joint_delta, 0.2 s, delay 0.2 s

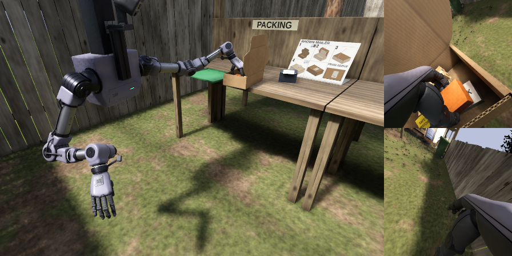R joints -21 26 129 -8 -81 59, 360 -410 650, 7 0 -100, 74 -67 5, 96, tips 15 -12 123, 26 105 124, 5 106 125, -16 106 122, -40 102 103. L joints 50 65 56 59 -90 -42, 455 764 900, -4 15 -99, -99 15 7, 51, tips 15 -12 124, 23 -78 125, 5 -78 126, -12 -43 56, -28 -40 51. Torso joints 233. Base. Camera 976 -760 1332, -46 75 -48, 86 51 -3

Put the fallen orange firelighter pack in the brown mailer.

R501500500500500500500t500500500 L502499499497499499503t500501500i500499500m500498500r500500500l500500500
